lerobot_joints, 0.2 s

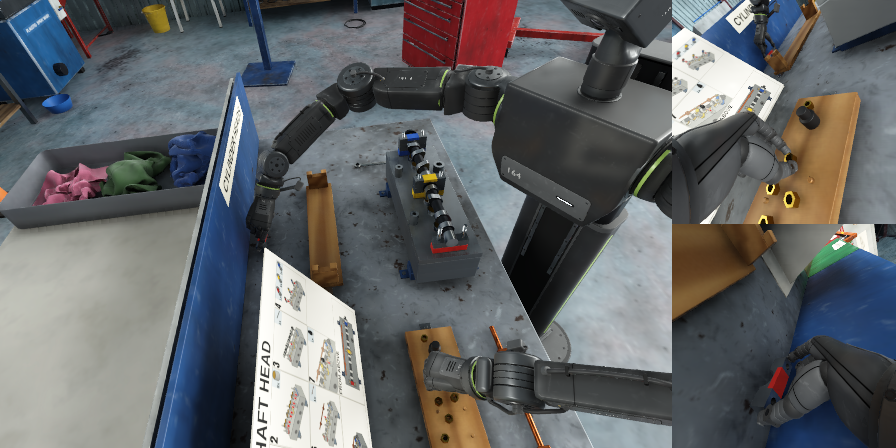R joints 84 64 -107 69 123 -32 -70, 602 -437 38, 25 -21 -94, 64 76 0, 47, tips 13 0 105, 13 82 106, 5 37 54, -8 33 49, -18 33 44. L joints 94 46 -120 103 102 -24 -22, 499 111 33, 2 -5 -100, -39 92 -5, 1, tips 13 -30 104, 14 -50 105, 5 -37 55, -8 -34 49, -18 -33 44. Torso joints 701. Base. Camera 761 252 773, -34 -60 -73, -82 57 -9
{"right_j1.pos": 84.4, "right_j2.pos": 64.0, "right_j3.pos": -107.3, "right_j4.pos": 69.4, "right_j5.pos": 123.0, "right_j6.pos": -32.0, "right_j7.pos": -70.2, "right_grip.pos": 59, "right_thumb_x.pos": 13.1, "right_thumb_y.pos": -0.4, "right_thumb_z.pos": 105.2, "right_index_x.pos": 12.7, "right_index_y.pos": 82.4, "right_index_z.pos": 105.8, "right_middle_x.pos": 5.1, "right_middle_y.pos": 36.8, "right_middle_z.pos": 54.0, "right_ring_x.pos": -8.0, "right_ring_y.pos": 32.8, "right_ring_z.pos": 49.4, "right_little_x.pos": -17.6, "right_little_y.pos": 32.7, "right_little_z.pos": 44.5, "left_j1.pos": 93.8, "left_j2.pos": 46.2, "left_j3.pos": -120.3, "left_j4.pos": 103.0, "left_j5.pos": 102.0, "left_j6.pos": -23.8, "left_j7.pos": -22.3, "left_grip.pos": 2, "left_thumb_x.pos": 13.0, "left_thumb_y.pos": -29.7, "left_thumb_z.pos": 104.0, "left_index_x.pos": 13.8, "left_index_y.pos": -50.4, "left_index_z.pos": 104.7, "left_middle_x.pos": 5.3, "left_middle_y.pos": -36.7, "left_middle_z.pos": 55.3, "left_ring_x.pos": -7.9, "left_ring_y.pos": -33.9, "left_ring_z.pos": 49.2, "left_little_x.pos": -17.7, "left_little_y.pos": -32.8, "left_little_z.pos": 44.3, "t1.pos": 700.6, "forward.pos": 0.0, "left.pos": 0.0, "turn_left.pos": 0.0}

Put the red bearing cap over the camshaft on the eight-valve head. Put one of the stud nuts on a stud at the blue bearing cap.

{"right_j1.pos": 100.5, "right_j2.pos": 69.3, "right_j3.pos": -116.8, "right_j4.pos": 83.7, "right_j5.pos": 107.3, "right_j6.pos": -33.3, "right_j7.pos": -47.0, "right_grip.pos": 41, "right_thumb_x.pos": 13.5, "right_thumb_y.pos": 13.0, "right_thumb_z.pos": 106.0, "right_index_x.pos": 12.8, "right_index_y.pos": 71.7, "right_index_z.pos": 107.9, "right_middle_x.pos": 5.1, "right_middle_y.pos": 37.8, "right_middle_z.pos": 53.0, "right_ring_x.pos": -8.0, "right_ring_y.pos": 33.8, "right_ring_z.pos": 48.4, "right_little_x.pos": -17.6, "right_little_y.pos": 33.7, "right_little_z.pos": 43.5, "left_j1.pos": 93.7, "left_j2.pos": 46.3, "left_j3.pos": -120.3, "left_j4.pos": 103.0, "left_j5.pos": 101.9, "left_j6.pos": -23.6, "left_j7.pos": -22.3, "left_grip.pos": 0, "left_thumb_x.pos": 14.1, "left_thumb_y.pos": -41.3, "left_thumb_z.pos": 100.1, "left_index_x.pos": 15.2, "left_index_y.pos": -40.1, "left_index_z.pos": 101.1, "left_middle_x.pos": 5.3, "left_middle_y.pos": -36.6, "left_middle_z.pos": 53.3, "left_ring_x.pos": -8.9, "left_ring_y.pos": -34.9, "left_ring_z.pos": 47.2, "left_little_x.pos": -17.7, "left_little_y.pos": -33.8, "left_little_z.pos": 43.3, "t1.pos": 700.5, "forward.pos": 0.0, "left.pos": 0.2, "turn_left.pos": 0.0}
